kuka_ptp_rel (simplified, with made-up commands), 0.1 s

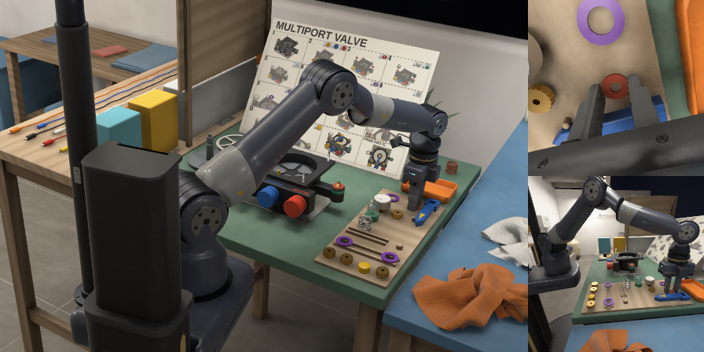R joints 39 62 46 0 71 -115, 538 -390 21, 0 0 -100, 97 -24 0, 27. Torso joints 479. Base. Camera -966 -470 870, 84 27 -48, 32 -95 4

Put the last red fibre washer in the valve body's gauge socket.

PTP_REL {A1 0.05, A2 -0.06, A3 -0.06, A4 -0.01, A5 0.16, A6 -0.04}
GRIP(24.2)
